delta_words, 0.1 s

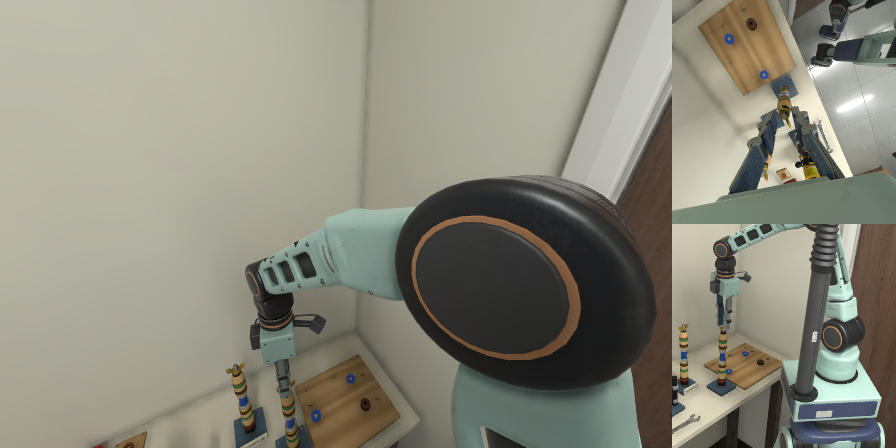R -116 514 335, 0 100 1, 27 1 -96, 28. Base. Camera 801, 0 38 93, 100 0 0

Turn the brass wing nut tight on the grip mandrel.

R left 3 up 11 away 9 tipaway 0 close 18 B500500500
